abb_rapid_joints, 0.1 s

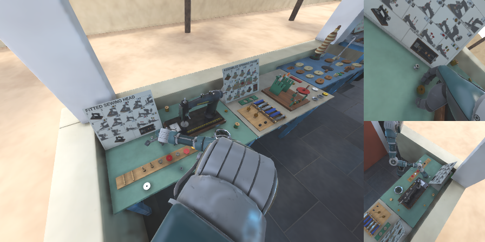R joints -2 39 -16 87 7 -50 54, 471 -376 22, -1 -1 -100, 87 -50 0, 45, tips 15 17 125, 24 77 126, 7 76 126, -10 40 66, -22 39 59. Torso joints 841. Base. Head -57 50. Camera 94 -69 797, 35 -53 -77, -84 -55 0
MoveAbsJ [-2.1,39.1,-15.6,86.8,7.2,-50.4,54.3], vmax, fine, tool0;
g_MoveTo 44.5;
Set_thumb [15.4,16.7,124.6];
Set_index [23.8,76.7,125.7];
Set_middle [6.5,75.7,125.6];
Set_ring [-10.0,40.1,65.8];
Set_little [-21.6,38.7,59.3];
Set_torso [840.5];
Set_base [0.0,0.0,0.0];
Set_head [-56.7,50.1];

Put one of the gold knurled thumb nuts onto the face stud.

MoveAbsJ [-2.1,38.5,-15.6,85.4,6.8,-48.7,54.5], vmax, fine, tool0;
g_MoveTo 38.1;
Set_thumb [15.4,20.7,124.1];
Set_index [23.8,73.3,125.7];
Set_middle [6.5,72.9,125.2];
Set_ring [-10.0,40.0,65.8];
Set_little [-21.5,39.0,58.6];
Set_base [0.0,0.1,0.0];
